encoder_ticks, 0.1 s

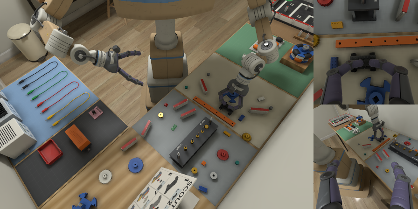R joints 38 45 -42 106 -72 16 136, 303 -117 240, -15 82 -55, 98 8 -15, 126, tips 0 -74 146, 0 74 147. L joints 5 28 -9 86 -58 -38 116, 381 273 18, 34 -33 -88, -70 -71 0, 11, tips 0 15 130, 0 -13 130. Torso joints 635. Base. Camera 867 6 865, -52 -7 -85, 0 100 -8
2485,2558,1572,3255,1223,2227,3591,126,0,-74,146,0,74,147,2110,2370,1945,3024,1384,1617,3370,11,0,15,130,0,-13,130,635,0,0,2048

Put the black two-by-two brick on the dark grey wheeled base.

2486,2558,1572,3254,1223,2227,3591,126,0,-74,146,0,74,147,2113,2367,1942,3020,1386,1616,3368,0,0,12,128,0,-6,127,634,0,0,2048
